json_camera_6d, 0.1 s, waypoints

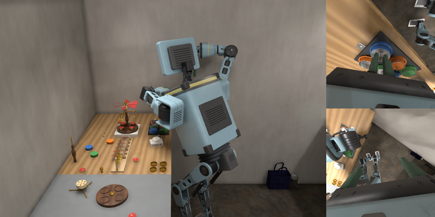R 213 -255 2175, 3 93 38, 74 -27 62, 110. L 13 86 2255, -30 93 20, 47 33 -82, 14. Base. Camera 1779, -3 -93 -38
{"right": {"position": [0.213, -0.255, 2.175], "rotation": [-0.676, -0.260, 0.690, 0.736, -0.273, 0.619], "gripper": 0.110}, "left": {"position": [0.013, 0.086, 2.255], "rotation": [0.832, 0.154, 0.533, 0.466, 0.326, -0.823], "gripper": 0.014}, "base": [0.000, 0.000, 0.000]}

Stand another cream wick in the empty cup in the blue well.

{"right": {"position": [0.213, -0.255, 2.175], "rotation": [-0.676, -0.261, 0.689, 0.736, -0.274, 0.618], "gripper": 0.110}, "left": {"position": [0.013, 0.085, 2.255], "rotation": [0.834, 0.153, 0.531, 0.465, 0.326, -0.823], "gripper": 0.015}, "base": [0.000, 0.000, 0.000]}
